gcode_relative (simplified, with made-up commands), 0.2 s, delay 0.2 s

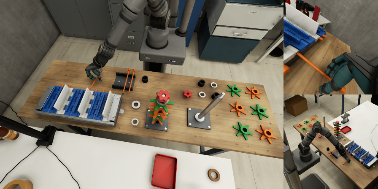R 388 -331 19, 24 -1 -97, -14 -99 -3, 23, tips 9 0 104, 17 34 97, 4 37 97. Base. Camera 818 16 652, -50 -8 -86, -15 99 0

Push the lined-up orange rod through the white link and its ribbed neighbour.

G91 G1 X-27.6 Y1.6 Z4.1 A-0.2 B4.6 C3.0 S20.4
M100 (thumb) -0.4 9.6 1.2
